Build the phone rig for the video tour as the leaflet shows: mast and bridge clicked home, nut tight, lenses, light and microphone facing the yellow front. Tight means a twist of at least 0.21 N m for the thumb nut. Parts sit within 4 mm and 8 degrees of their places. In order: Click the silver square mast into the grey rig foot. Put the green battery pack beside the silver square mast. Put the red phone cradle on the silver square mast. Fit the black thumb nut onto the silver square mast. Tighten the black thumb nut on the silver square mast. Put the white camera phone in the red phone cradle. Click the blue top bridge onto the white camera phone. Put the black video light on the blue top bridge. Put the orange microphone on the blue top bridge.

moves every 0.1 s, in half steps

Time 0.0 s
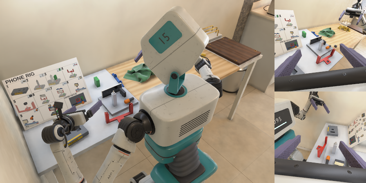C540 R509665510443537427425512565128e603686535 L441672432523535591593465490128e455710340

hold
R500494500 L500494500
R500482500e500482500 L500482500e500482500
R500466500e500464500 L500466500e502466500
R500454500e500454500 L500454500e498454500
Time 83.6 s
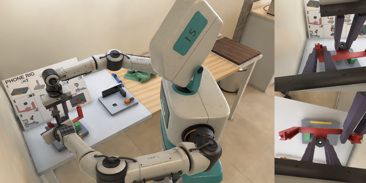C540 R405704438500600500416500446028e471637475 L394699422443555561572499569019e482640328

R500500500500610500500
R500500500498608500500
R500500500498608500500
R498500500500610500500
R498500500500610502500e502488498
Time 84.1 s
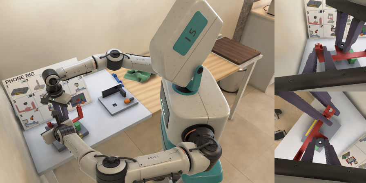C540 R406704438500600500410500544028e471636475 L394699422443555561572499569019e482640328

R498500500500610502500
R498500500500610500500
R498500500500608502500
R498500500500608502500
R498500500500610500500
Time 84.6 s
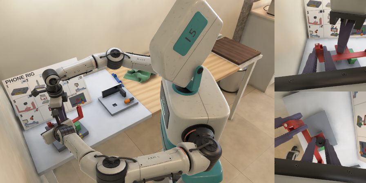C540 R406704438500600500491500600028e471635474 L394699422443555561572499569019e482640328

R498500500500610500500
R498500500500608500500
R498500500500608500500
R498500502500610500500
R498500502500610500500
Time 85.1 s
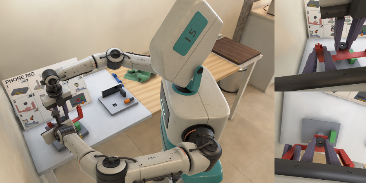C540 R406704438500600501574500567028e472634473 L394699422443555561572499569019e482640328

R498500502500610500500e503488490
R498500502500610500500
R498500502502610500500
R498500502500608500500
R500500502500608500500
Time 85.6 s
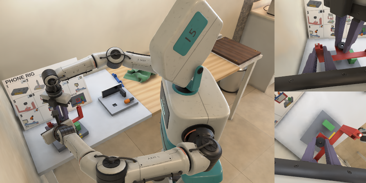C540 R405704438501600500593500462028e472632471 L394699422443555561572499569019e482640328

R500500502500602500500
R500500502500564500500
R500500502500524500500
hold
hold
R500500502500500500511
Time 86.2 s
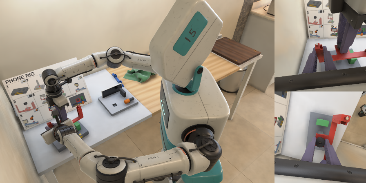C540 R405704438501600500571500429028e472631471 L394699422443555561572499569019e482640328

hold
hold
hold
R500500498500492500500
R500500498500454500500
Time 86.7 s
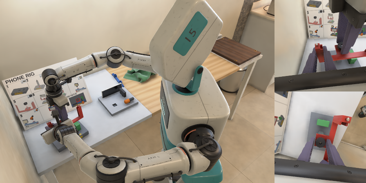C540 R405704438500600500575500434039e472631471 L394699422443555561572499569019e482640328

R500502500500412500500
R500502500500394500500
R500502500502392500500
R498500500502392500500
R498500500500390500500
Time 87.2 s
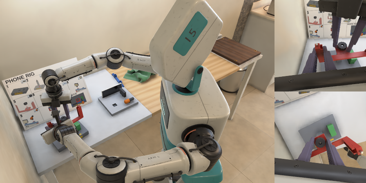C540 R405704438500600501596499526039e472633472 L394699422443555561572499569019e482640328

R500500500500390500500
R500500500500392500500
R500500498500392500500
R500502500500392500500
R500502500500390500500
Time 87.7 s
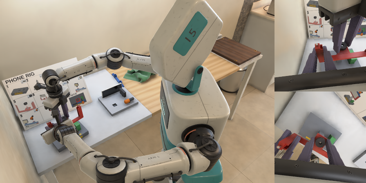C540 R406704438499600501528499596039e472634474 L394699422443555561572499569019e482640328

R498500502500390500500
R498500500500392500500
R500500500500392500500e500498502
R500500498500390500500
R500500500500390500500
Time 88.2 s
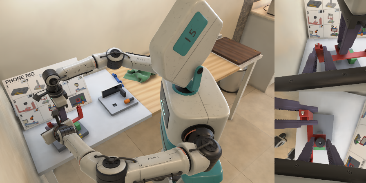C540 R405704438499600500432499573039e471635475 L394699422443555561572499569019e482640328

R500500500500392500500
R500500500500392500500
R500500500500392500500
R500502502500392500500
R498502502500392500500
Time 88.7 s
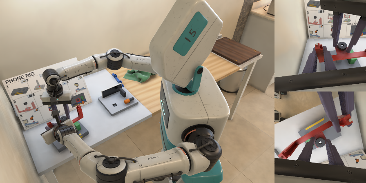C540 R405704438499600499402499480039e471636476 L394699422443555561572499569019e482640328

R500500500500390500500
R500500498502390500500
R500500500502392500500
R500502500500392500500
R500500502500392500500
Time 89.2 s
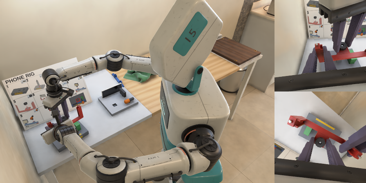C540 R405704438500600499466499406039e471638476 L394699422443555561572499569019e482640328

R500500500500390500500
R500500500502398500500
R498500500502436500500
hold
R500502500
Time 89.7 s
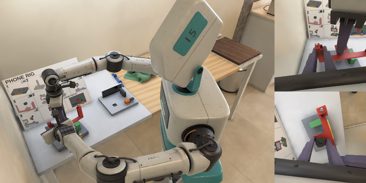C540 R405704438500600500524500403039e471639475 L394699422443555561572499569019e482640328

R500502500500500500461
hold
hold
hold
R500500500500508500500
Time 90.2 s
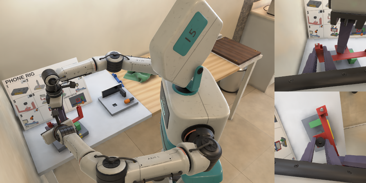C540 R405704438500600500524500403030e471639475 L394699422443555561572499569019e482640328

R500500500500544500500e502490500
R500500500500584500500
R500500500500602500500
R500500500500606500500
R500500500498606500500
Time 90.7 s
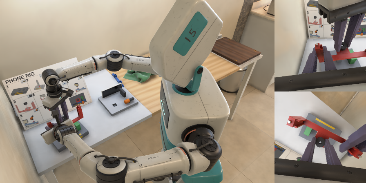C540 R405704438500600500446500416030e471638475 L394699422443555561572499569019e482640328

R500500500498606500500
R500500500498606500500
R500500500498606500500
R500500500498606500500
R500500498500608500500
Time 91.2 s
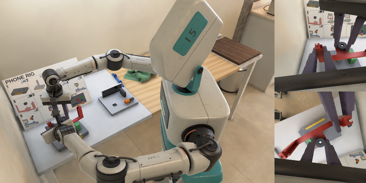C540 R405704438500600500400500500030e471637475 L394699422443555561572499569019e482640328

R498500498500608500500
R498500500500606502500
R498500500500606502500e502488500
R498500500500606502500
R498500500500608502500
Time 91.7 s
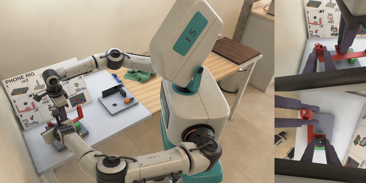C540 R406704438500600500437499578030e471635475 L394699422442555561572500569019e482640328

R498500500500608502500
R498500500500608500500
R498500500500608500500
R498500500500608500500
R500500500500600500500
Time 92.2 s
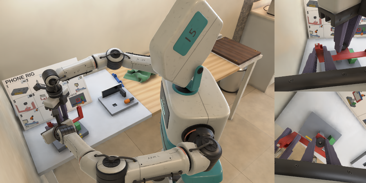C540 R405704438500600501540500592028e471634474 L394699422443555561572500569019e482640328

R500500500500564500500
hold
R500500500500506500500
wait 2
R500500500500502500512 L498504500500500500514
hold
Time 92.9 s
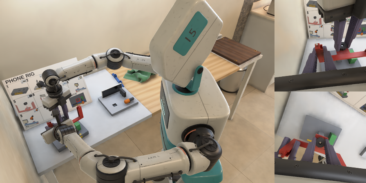C540 R405704438500600501556500583028e472634473 L394699422442555561573500569019e482640328

hold
hold
hold
hold
hold
